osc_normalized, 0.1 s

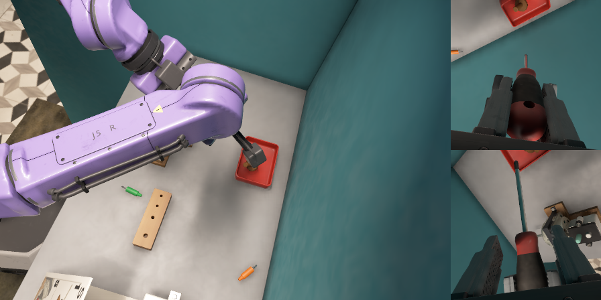R 678 -64 258, 12 47 -87, -52 -72 -46, 56. L 645 -51 275, 72 -10 -68, 53 71 45, 32. Camera 640 -404 788, 9 46 -88, 99 6 13

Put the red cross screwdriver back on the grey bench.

[0.001, 0.000, -0.003, 0.000, 0.000, 0.000, -0.19, 0.000, 0.000, 0.000, 0.000, 0.000, 0.000, 0.98]
